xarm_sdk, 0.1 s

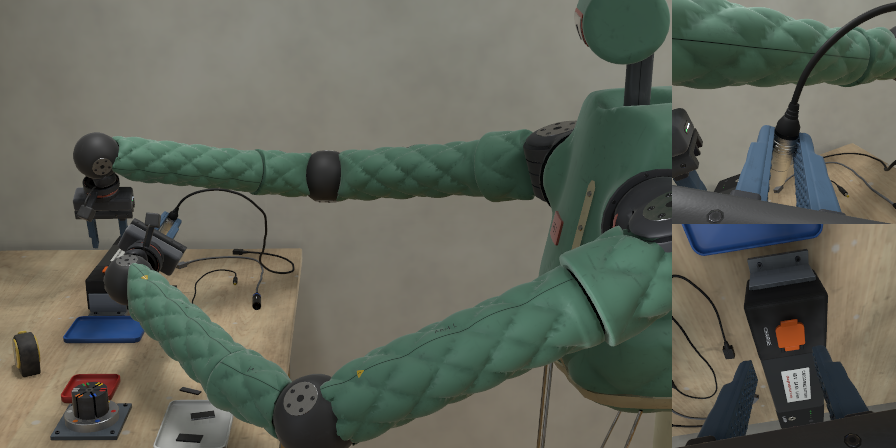R 948 -474 157, 2 -35 -94, 100 0 2, 47. L 815 -382 220, -26 -94 21, -85 12 -52, 18. Camera 632 1281 723, -8 -95 -30, -100 9 -1
right.set_servo_cartesian([948.4, -473.6, 156.8, 178.9, 20.6, 89.6])
right.set_gripper_position(364)
left.set_servo_cartesian([815.3, -382.5, 220.0, -67.9, -56.2, 146.1])
left.set_gripper_position(136)

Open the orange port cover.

right.set_servo_cartesian([958.4, -476.8, 141.4, 179.9, 28.0, 86.7])
left.set_servo_cartesian([829.4, -384.3, 221.4, -66.5, -60.7, 149.6])
left.set_gripper_position(0)
